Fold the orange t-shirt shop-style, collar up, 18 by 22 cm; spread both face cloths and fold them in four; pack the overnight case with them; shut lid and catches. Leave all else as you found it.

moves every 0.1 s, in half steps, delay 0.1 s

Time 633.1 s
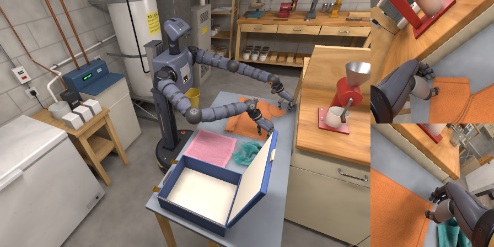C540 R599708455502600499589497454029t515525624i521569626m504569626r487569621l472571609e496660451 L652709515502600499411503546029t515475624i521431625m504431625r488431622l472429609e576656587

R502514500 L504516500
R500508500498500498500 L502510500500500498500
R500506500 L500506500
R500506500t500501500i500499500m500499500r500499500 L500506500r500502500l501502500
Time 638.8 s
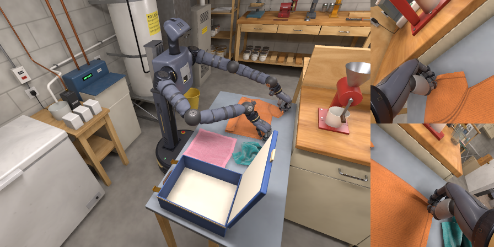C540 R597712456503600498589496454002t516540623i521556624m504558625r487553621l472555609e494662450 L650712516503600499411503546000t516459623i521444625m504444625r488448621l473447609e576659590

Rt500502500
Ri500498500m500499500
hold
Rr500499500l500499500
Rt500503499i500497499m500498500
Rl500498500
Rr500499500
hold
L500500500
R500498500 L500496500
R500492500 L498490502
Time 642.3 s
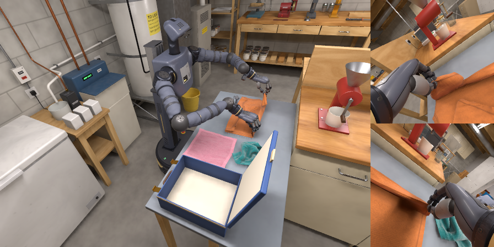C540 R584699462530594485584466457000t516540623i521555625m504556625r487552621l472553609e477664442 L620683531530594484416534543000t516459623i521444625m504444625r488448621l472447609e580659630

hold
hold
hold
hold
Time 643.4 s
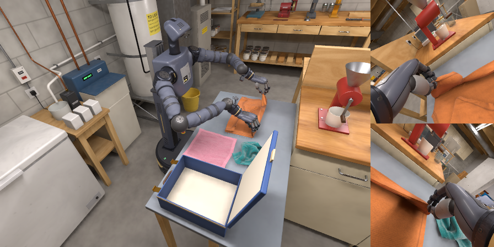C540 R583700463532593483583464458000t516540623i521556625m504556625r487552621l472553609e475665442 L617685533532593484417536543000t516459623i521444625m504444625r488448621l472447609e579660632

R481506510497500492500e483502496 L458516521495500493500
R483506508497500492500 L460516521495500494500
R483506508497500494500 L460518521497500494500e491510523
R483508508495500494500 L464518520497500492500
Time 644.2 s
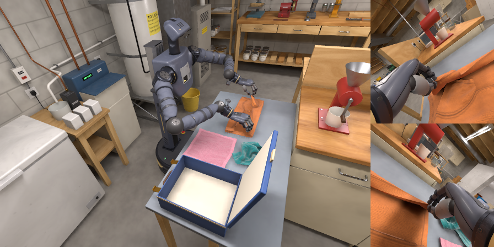C540 R576703466541589479579453460000t516540623i521556625m504556625r487552621l472553609e469668442 L601692541541589479421546540000t516459623i521444625m504444625r488448621l472447609e574667642

R491512505498500496500 L479528510500500496500
R493512505498500496500 L479528510498500496500
R493512505498500496500 L477528513498500496500
R491512505498500496500 L479528512498500496500
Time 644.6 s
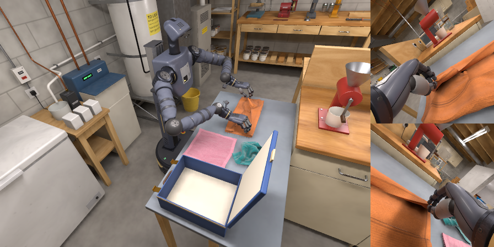C540 R575705467544587477578451460000t516540623i521556625m504556625r487552621l472553609e467670442 L596698543544587478423549540000t516459623i521444625m504444625r488448621l472447609e572671644

R490512503499500494500 L479528510498500496500e491512509
R492512503500500496500 L479526510500500496500
R496508502 L487514506
R498502502
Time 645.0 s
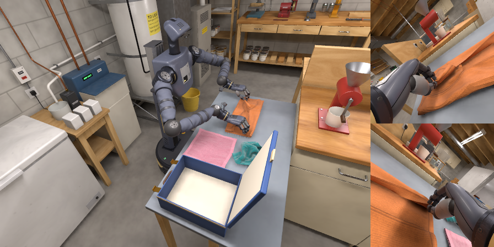C540 R573708468547585476576448461000t516540623i521556625m504556625r487552621l472553609e465672442 L591704546547585477424552539000t516459623i521444625m504444625r488448621l472447609e569675646

hold
L500500500
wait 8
R500500500500500504500 L498500500500500504500m500501500l500499500
R498500500503500508500t499499500i499500500m500501500r500504500l500504500 L496500500503500508500t500501500i499500500m500499500r500496500l500496500
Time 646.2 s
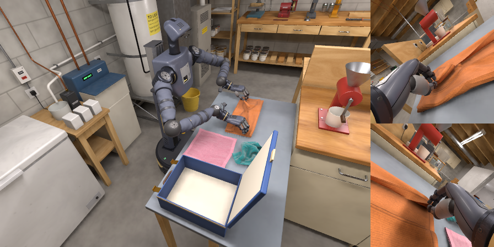C540 R573708468546585476576448461000t516540623i521556625m504556625r487552621l472553609e465672442 L591704546547585477424552539000t516459623i521444625m504444625r488448621l472447609e569675646

R498498502505500509500t499495501i500503500m500503500r500507500l500506500 L496498502505500509500t499505501i500497500m500497500r500493500l500495500
R498498502505500509500t499492501i500506500m500506500r500509500l500509500 L496498502505502509500t499508501i500494500m500494500r500491500l500490500
R500498502505500509500t500492501r500507500 L496498500505500509500t500508501r500492500l500494500
R500500500505500509500i500505501m500504501r500505500l500506500 L496498500505500509500t500506501i500495501m500495501l500493500
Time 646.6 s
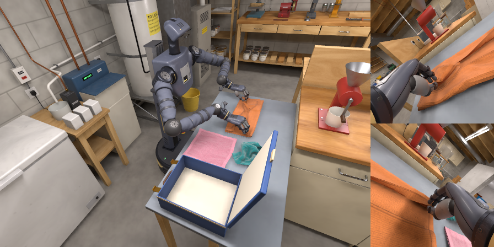C540 R572708469541589479579454460007t515536624i521558625m504559625r487558621l472559609e466671442 L590705546541589479421546541006t515463624i521442625m504442625r488442621l472441609e570673646

R498498500505500509500t500496501i500504501m500504501r500505500l500505500 L496498500505500509500t500505501i500496501m500496501r500496500l500495500
R498498502505500509500t500496500i500504500m500504500r500505500l500505500 L496500502505500509500t500504500i500496500m500496500r500496500l500494500
R496500504505500509500t500496500i500504500m500504500r500504500l500505500 L494500501505500511500t500504500i500496500m500496500r500496500
R496500502505500511500l500503500 L492498501505500511500
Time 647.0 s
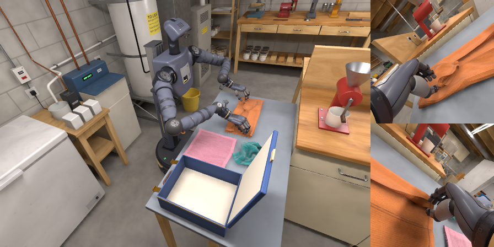C540 R572708469534593483582462458020t515529624i521564625m504565625r487565621l472567609e468669442 L589705547534593483418538542020t515471624i521435625m504435625r488435621l472433609e571672645

R494500503508500515500t500497500i500502500m500502500r500502500l500502500 L492498501508500515500t500503500i500498500m500498500r500498500l500498500
R493500505510500519500i500502500m500502500r500502500l500502500e516480496 L490500501510500519500i500498500m500498500r500498500l500498500
R491500509513500523500t500498500 L490500501512500521500e512482484
R491500509513500523500t500498500i500502500m500502500r500502500 L488498499513500523500t500502500i500498500m500498500r500498500l500498500
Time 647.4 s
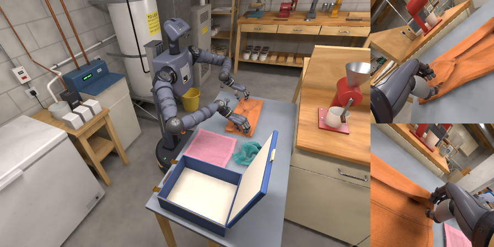C540 R570709470522597489586475456026t515526624i521567625m504568625r487568621l472570609e471665441 L586705547522597489414525544026t515474624i521432625m504432625r488432621l472430609e573670643

R489498509513500523500 L486498500511500523500
R487500508510500521500 L484498502510500521500
R485498508508500519500 L484498504510500519500
R483498510508500517500 L482498502510500517500
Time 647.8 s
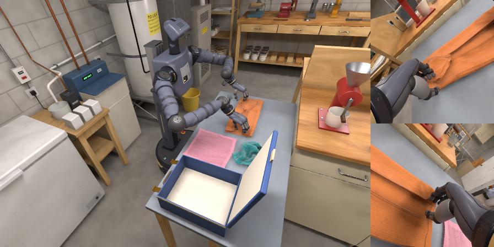C540 R567709472506600497589493454029t515525624i521569625m504569625r487570621l472571609e473663441 L583704548506600497411507546029t515475624i521431625m504431625r488431621l472429609e575668639

R481492510508500515500 L484494502508500515500
R481486510508500513500 L484486504506500513500
R479474510505496507500 L489478505505504507500
R479462510502490502500 L493468505502510502500
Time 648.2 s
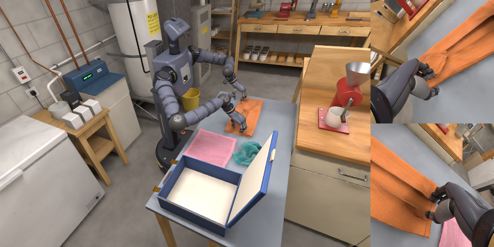C540 R563707474496600502589504454029t515525624i521569625m504569625r487570621l472571609e474661441 L579703548496600502411496546029t515475624i521431625m504431625r488431621l472429609e576667638

R479452510500488500500 L496460504500512500500
R479448510500488500500 L498458504498512500500
R479446510500488500500 L502458504498512500500
R479446510500488500500 L503458506500512502500
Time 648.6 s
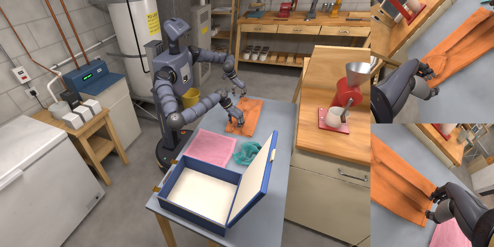C540 R558698477496600502592505461029t515525624i521569625m504569625r487570621l472571609e471657439 L578695549495600503415495552029t515475624i521431625m504431625r488431621l472429609e577663639

R481446512502488500500 L501456506500512502500e505472507
R481450510502490502500 L500458504500510500500e507470507
R489468505e495480494 L500474502e504484504
R496490502500498500500 L500492500500502500500
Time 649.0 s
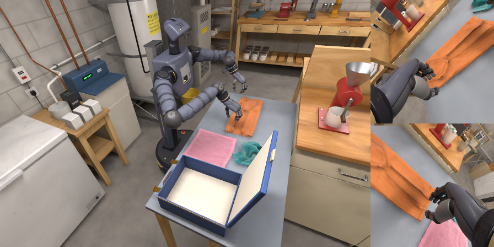C540 R554687479495600503595505469029t515525624i521569625m504569625r487570621l472571609e469653437 L579686550495600503420494560029t515475624i521431625m504431625r488431621l472429609e578657641

L500500500
hold
L500500500 B501500499
B510500492
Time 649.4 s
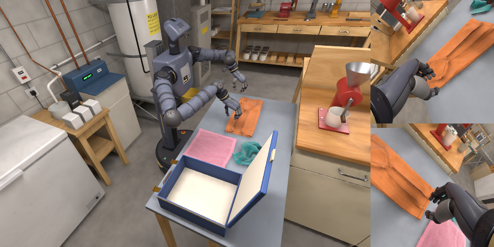C540 R554685479495600503595505470029t515525624i521569625m504569625r487570621l472571609e469651437 L579685550495600503420494560029t515475624i521431625m504431625r488431621l472429609e578657641

B524500480
R504502496 B537499469
R507506491 L507506491 B540499466
B532499474
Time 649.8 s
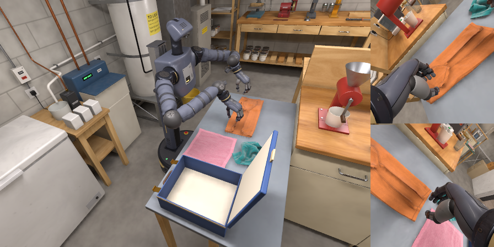C540 R556685471496600502594505465029t515525624i521569625m504569625r487570621l472571609e470651432 L585685541496600503423495564029t515475624i521431625m504431625r488431621l472429609e589657631

B516500487
R491492509 L491494511
hold
R495494507
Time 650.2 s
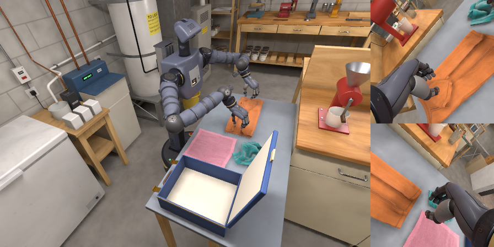C540 R559685461495600503592506461029t515525624i521569625m504569625r487570621l472571609e470651428 L591685530495600504427494568029t515475624i521431625m504431625r488431621l472429609e599657620

hold
hold
hold
hold
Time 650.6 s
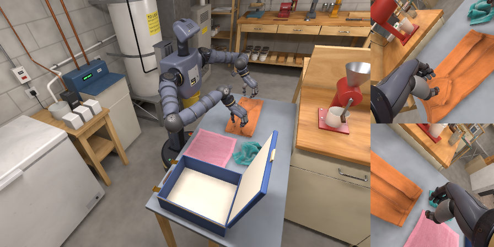C540 R559686461495600503592506461029t515525624i521569625m504569625r487570621l472571609e470651428 L591686530495600504427494568029t515475624i521431625m504431625r488431621l472429609e599657620

hold
L502500498
R502502502500498500500 L502500500500502500500
R504500522500488500500 L511500509500512500500
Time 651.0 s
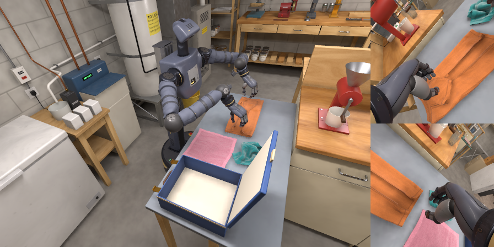C540 R559685462496600503592505461029t515525624i521569625m504569625r487570621l472571609e470651428 L591685530495600503427494568029t515475624i521431625m504431625r488431621l472429609e599657620

R509498547500478498500 L522500518498522500500
R515498559500472498500 L529502521498528498500
R515500561500470498500l500501500 L531502521498532498500
R515502559500470498500 L530500519498532500500
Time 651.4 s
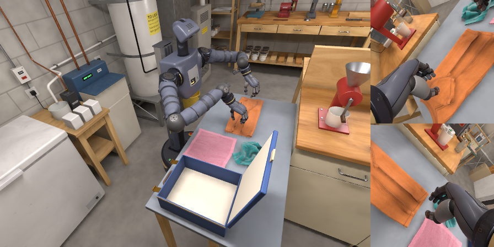C540 R561685470496600502596504474029t515525624i521569625m504569625r487570621l472571609e474652429 L595685533496600503437495577029t515475624i521431625m504431625r488431621l472429609e597656627

R513502557500470498500 L530500519498530500500
R515500559500470498500 L530500519498530498500
R515498559500472498500 L529502521498530498500
R515498559500472498500 L529502521498530500500
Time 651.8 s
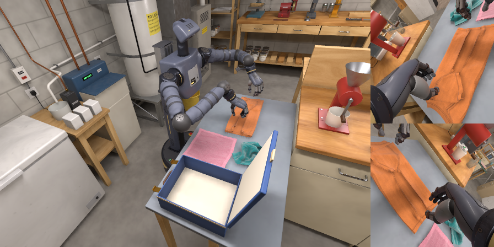C540 R564685482497600501600503496030t515525624i521569625m504569625r487570621l472571609e481654431 L601686537498600503457496590029t515475624i521431625m504431625r488431621l472429609e595655636

R515500559502470498500t500499500i500501500m500501500e536500512 L528500519498532500500r500499500l500499500
R515500557502470498500 L530500519498532498500
R515500557500472498500 L530502519498530498500
R513500559500472498500 L530502519498530500500
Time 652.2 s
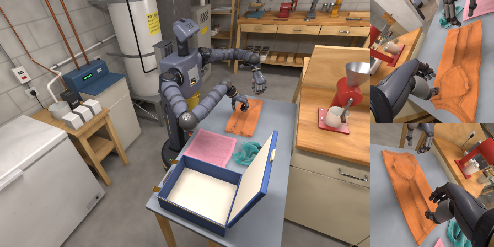C540 R567685495498600501598502518031t515524624i521570625m504570625r487570621l472572609e489654433 L608686541499600502479498598029t515475624i521431625m504431625r488430621l472428609e592654641

R515500559500470498500r500501500l501501500 L528502519498532500500t500501500i500499500m500499500
R517500558500470498500 L529502521500532498500
R517502558500470498500l500501500 L529502521500530498500
R519504560502472498500 L526502517498530500500
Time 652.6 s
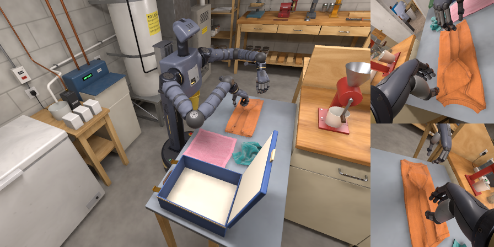C540 R570685508499600500592501539031t515524624i521570625m504570625r487570621l473572609e498655438 L614686545499600501501499600031t515476624i521430625m504430625r488430621l472428609e592654642

R521504562502474500500 L524504517498532500500
R525506564500474500500 L522508516500530498500
R527506563500474500500 L520514514500524498500
R525508564500476500500e549498539 L516516512500522500500
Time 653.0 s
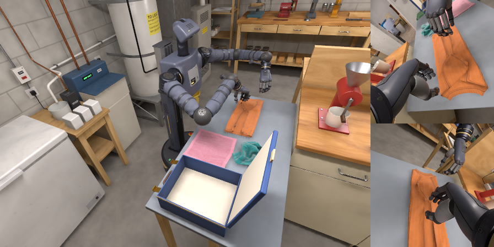C540 R575686521500600500582500557031t515524624i521570625m504570625r487571621l472573609e508657445 L619687549500600500524500597031t515476624i521430625m504430625r488430621l472428609e593655640

R525508564500476500500 L512518513500524500500e505500489
R528506565502474498500 L509518511502524500500
R528506565502474498500 L507516509502522500500
R525508564500476500500 L505516506500514500500
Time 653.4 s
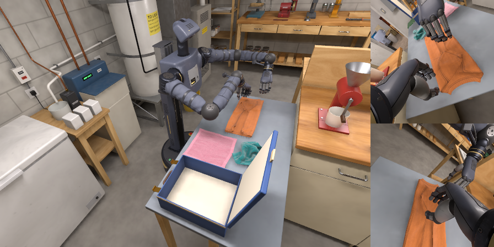C540 R581688535500600500570500572031t515524624i521570625m504570625r487571621l472573609e519656454 L622691552500600500540500592031t515476624i521430625m504430625r488430621l472428609e594656638

R525508564500476500500 L504514504
R525508562500474500500 L502512502
R525510558500476500500 L500512502
R524514550502484500500 L500512500
